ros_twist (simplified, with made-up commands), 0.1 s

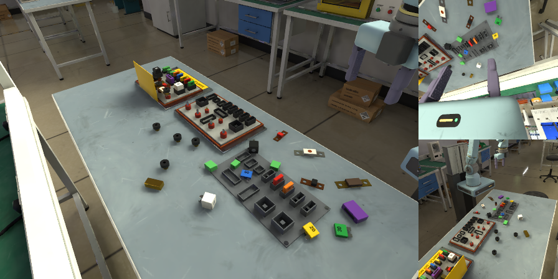R 491 -30 320, 0 0 -100, 0 100 0, 72. Base. Camera 852 199 533, -22 -73 -65, -94 33 -6

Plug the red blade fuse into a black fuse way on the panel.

twist: {linear: {x: 0.000, y: 0.000, z: 0.000}, angular: {x: 0.00, y: 0.00, z: 0.00}}
gripper: {position: 0.072}
cmd_vel: {linear: {x: 0.019, y: -0.065}, angular: {z: 0.05}}
